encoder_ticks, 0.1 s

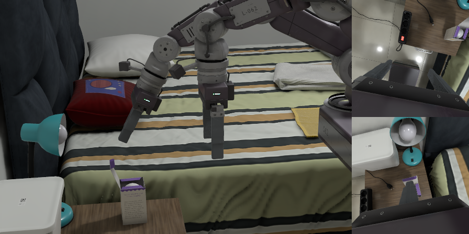R joints 8 50 72 10 30 -18, 652 -251 241, 47 2 -88, 4 -100 0, 0. L joints -26 35 77 0 68 26, 454 -6 309, 0 0 -100, 0 -100 0, 110. Torso joints 485. Camera 632 1142 778, -8 -94 -33, -99 10 -3
2142,2620,2865,2159,2394,1849,0,1750,2448,2927,2047,2817,2346,110,485

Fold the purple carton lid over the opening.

2132,2687,2791,2170,2363,1842,0,1750,2447,2927,2048,2817,2346,110,485
